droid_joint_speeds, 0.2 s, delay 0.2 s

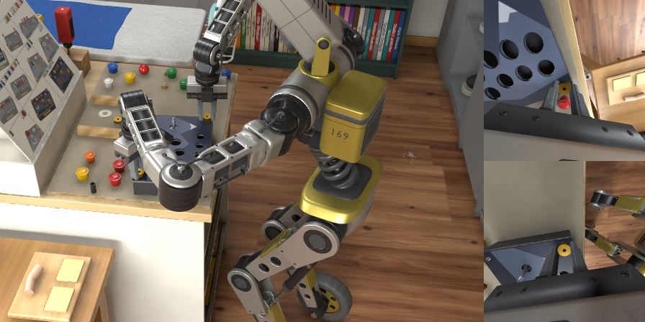R joints 124 2 -116 104 -58 61 146, 337 45 941, 0 0 -100, -87 -50 0, 23. L joints 102 77 -96 118 -85 93 -148, 366 338 942, 0 0 -100, 13 99 0, 23. Torso joints 364. Base. Camera -426 1359 2071, 34 -68 -65, -88 -47 4

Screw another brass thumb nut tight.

[0.00, 0.00, 0.00, 0.00, 0.00, 0.00, 0.00, 0.66, 0.00, 0.00, 0.00, 0.00, 0.00, 0.00, -0.03, 0.66, 0.000, 0.000, 0.000, 0.00]
